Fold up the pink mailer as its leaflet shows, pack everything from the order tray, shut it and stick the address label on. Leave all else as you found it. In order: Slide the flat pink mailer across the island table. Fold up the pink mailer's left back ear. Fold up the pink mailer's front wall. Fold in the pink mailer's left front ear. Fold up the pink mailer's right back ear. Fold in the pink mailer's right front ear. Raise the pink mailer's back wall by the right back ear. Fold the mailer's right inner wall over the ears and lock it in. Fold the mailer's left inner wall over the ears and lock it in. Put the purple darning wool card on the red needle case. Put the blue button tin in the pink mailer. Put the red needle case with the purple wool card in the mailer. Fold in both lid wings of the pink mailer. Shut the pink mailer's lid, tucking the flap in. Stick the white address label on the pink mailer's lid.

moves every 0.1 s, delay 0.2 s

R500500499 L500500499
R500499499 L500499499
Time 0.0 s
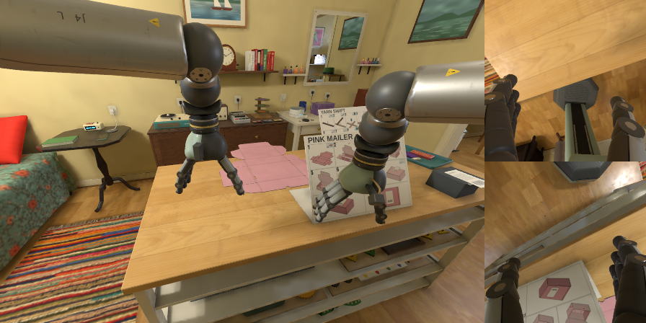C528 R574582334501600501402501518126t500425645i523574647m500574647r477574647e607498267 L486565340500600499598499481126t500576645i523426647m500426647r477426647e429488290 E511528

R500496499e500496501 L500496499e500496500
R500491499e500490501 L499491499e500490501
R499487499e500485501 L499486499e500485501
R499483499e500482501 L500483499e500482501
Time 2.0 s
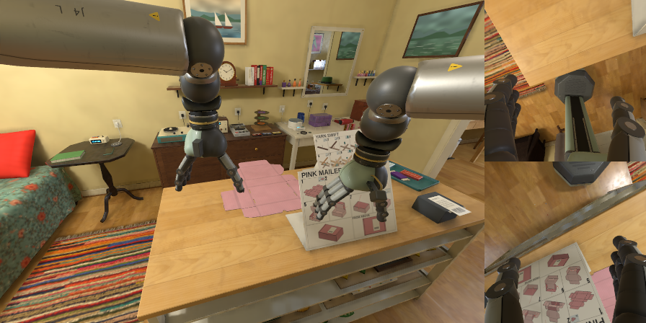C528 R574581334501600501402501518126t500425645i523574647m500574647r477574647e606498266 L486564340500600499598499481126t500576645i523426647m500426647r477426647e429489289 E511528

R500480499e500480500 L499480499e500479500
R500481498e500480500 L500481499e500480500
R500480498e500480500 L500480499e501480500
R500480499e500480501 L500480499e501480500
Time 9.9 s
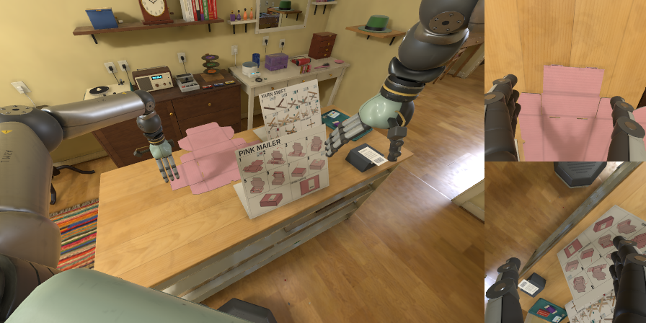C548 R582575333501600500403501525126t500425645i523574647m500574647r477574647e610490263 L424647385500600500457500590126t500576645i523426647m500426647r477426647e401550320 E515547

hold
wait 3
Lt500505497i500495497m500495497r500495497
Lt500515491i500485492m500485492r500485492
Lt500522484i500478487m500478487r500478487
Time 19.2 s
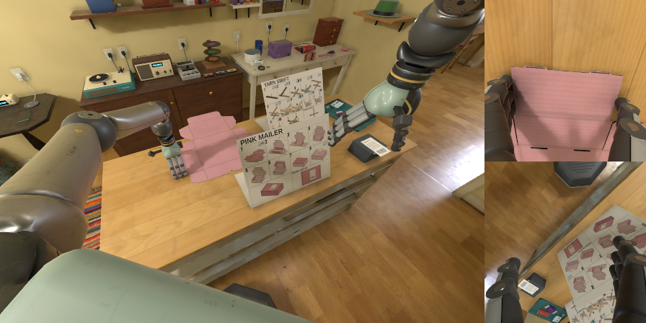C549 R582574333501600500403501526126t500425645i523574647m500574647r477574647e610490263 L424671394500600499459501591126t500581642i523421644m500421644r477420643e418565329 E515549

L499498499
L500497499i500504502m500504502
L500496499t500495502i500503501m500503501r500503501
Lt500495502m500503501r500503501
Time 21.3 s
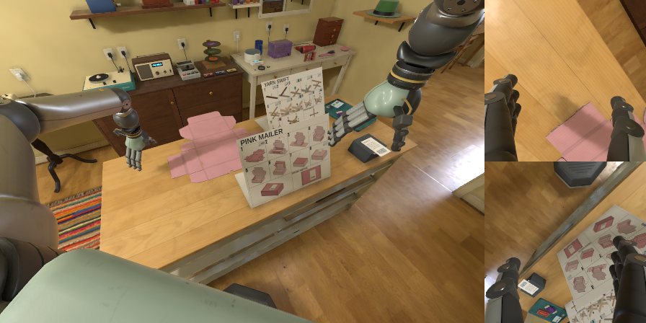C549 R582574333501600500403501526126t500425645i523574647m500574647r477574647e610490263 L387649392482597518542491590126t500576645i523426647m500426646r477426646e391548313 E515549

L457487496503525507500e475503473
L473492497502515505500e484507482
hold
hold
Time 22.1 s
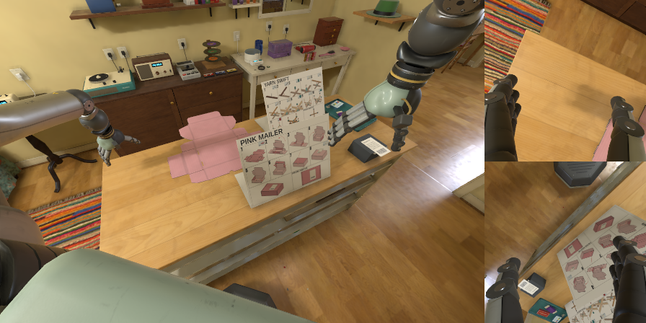C549 R582574333501600500403501526126t500425645i523574647m500574647r477574647e610490263 L369644391480594528571494570126t500576645i523426647m500426646r477426646e381548302 E515549

Lt500450511i500528509m500530510r500530510
Lt500418503i500549510m500551510r500554509
Lt500400480i500550506m500551506r500551506
Lt500423476i500542501
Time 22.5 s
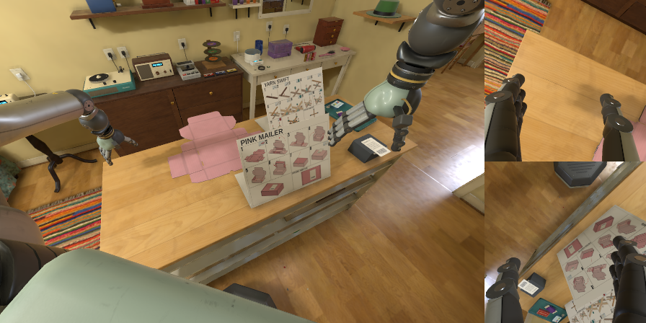C549 R583574333501600500403501526126t500425645i523574647m500574647r477574647e610490263 L369644391480594528571494570093t500552654i523441653m500441653r477441653e381548302 E515549

hold
Li500509499r500507500
Lt500491493i500505496m500519496r500509497
Lt500500497i500506486m500527484r500511485
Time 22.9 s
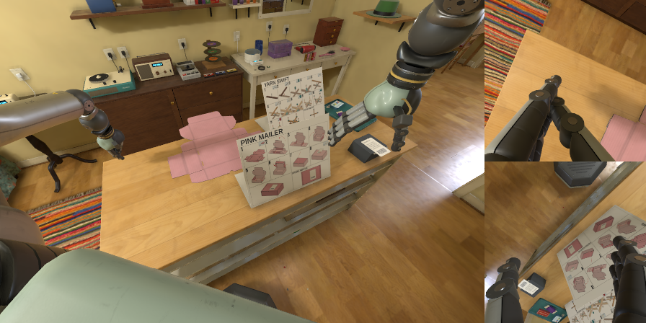C549 R583574333501600500403501526126t500425645i523574647m500574647r477574647e610490263 L369644391480594528571494570000t500479643i523487657m500468658r477484656e381548302 E515549

Lt500514501i500506466m500525466r500509466
Lt500520500i500496458m500518457r500497458
Lt500520501i500492469m500514460r500490468
Li500490484m500513472r500491484
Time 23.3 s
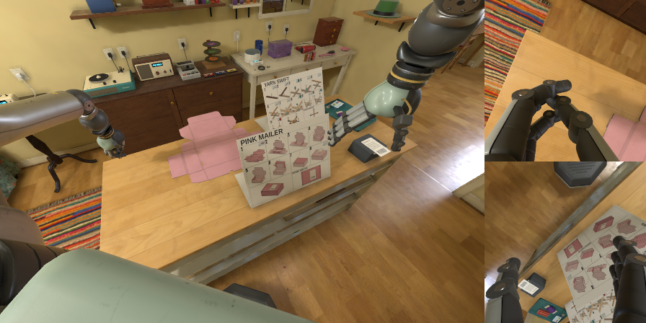C549 R583574333501600500403501526126t500425645i523574647m500574647r477574647e610490263 L369644391480594528571494570000t500482641i523500633m500473646r477500633e381548302 E515549

Lt500508501
Lt500503500i500497497m500499496r500498498
Lm500501496
Lt500499500 B505496496
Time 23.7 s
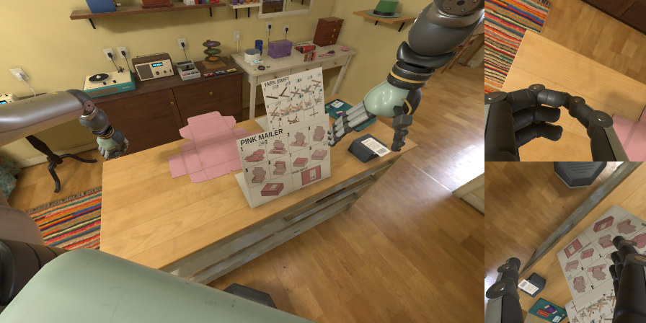C549 R583574333501600500403501526126t500425645i523574647m500574647r477574647e610490263 L369644391480594528571494570000t500500644i523490609m500486613r477490609e381548302 E515549

Lt500500501 B512489489
Lm500501499 B521480480
Lt500500501 B529472473
B535466468
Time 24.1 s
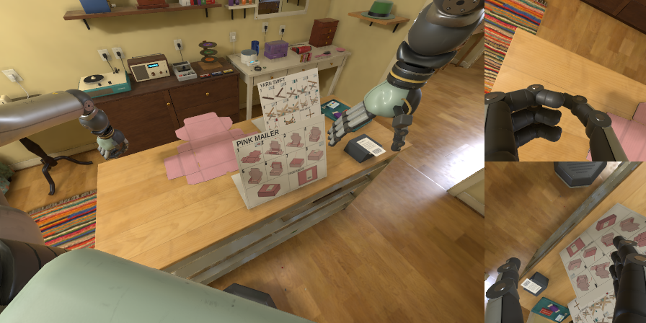C549 R583573333501600501403501526126t500425645i523574647m500574647r477574647e610490264 L370644391481594528571494570000t500501644i523489608m500487609r477489608e381548301 E515549

Lt500499501m500501499 B540461463
B543458459
B545457457
B546455455
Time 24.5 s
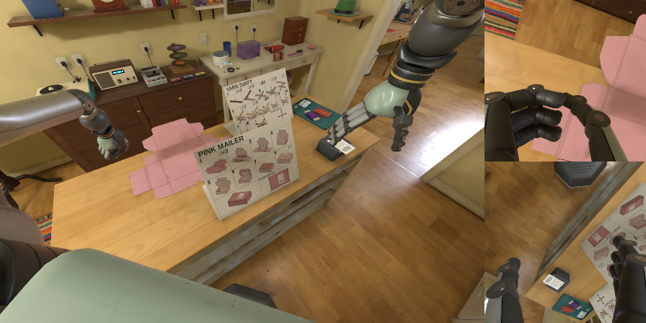C549 R583574333501600500403501526126t500425645i523574647m500574647r477574647e607490263 L370644391480594528571494570000t500501645i523489608m500488608r477489608e377548298 E515549

B545456457
B542458459
B538462463
B533468469
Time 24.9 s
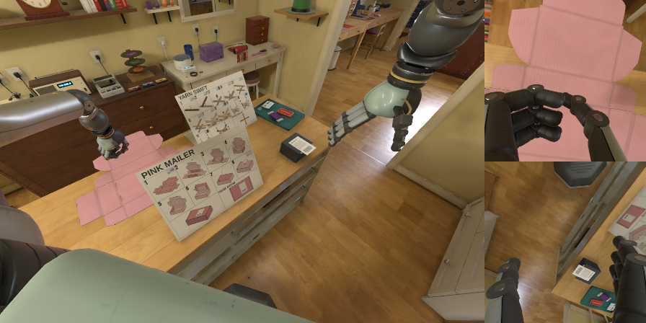C549 R582574333501600500403501526126t500425645i523574647m500574647r477574647e606490262 L369644390480594528571494570000t500500645i523489608m500488608r477489608e377548298 E515549

B526476475
B518484483
B509491491
hold
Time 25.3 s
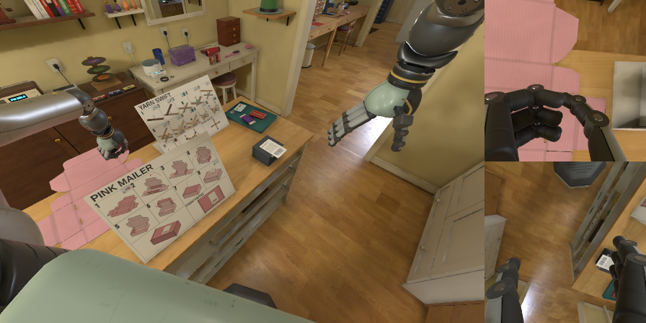C549 R582574332500600500403500526126t500425645i523574647m500574647r477574647e607489262 L369644390480594528571495570000t500500645i523489608m500488608r477489608e378548299 E515549

hold
hold
hold
hold
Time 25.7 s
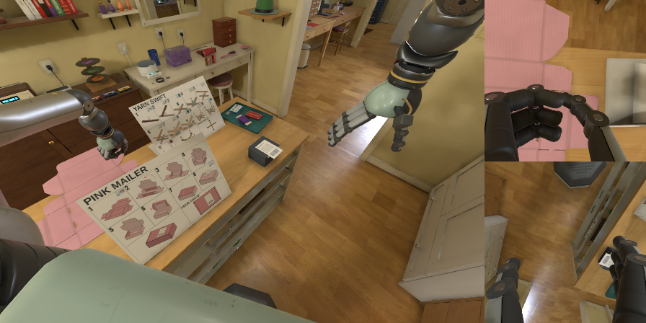C549 R582574333501600501403501526126t500425645i523574647m500574647r477574647e610490263 L369644391480594528571494570000t500500645i523489608m500488608r477489608e381548302 E515549

hold
hold
hold
hold
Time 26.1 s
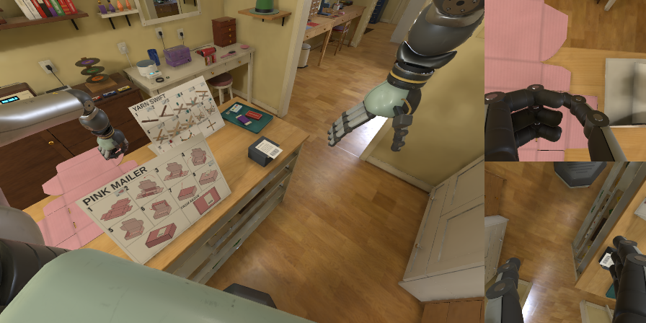C549 R582574333501600500403501526126t500425645i523574647m500574647r477574647e610490263 L369644391480594528571494570000t500500645i523489608m500488608r477489608e381548302 E515549

hold
L507519506
L512537513
L514545517
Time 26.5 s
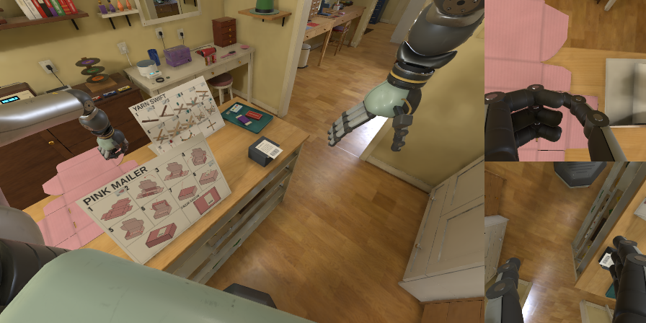C549 R583574333501600500403501526126t500425645i523574647m500574647r477574647e610490263 L370645391480594528571494570000t500500645i523489608m500488608r477489608e381548302 E515549

L514542516
L510533510501501500500
L506525504
L502518501
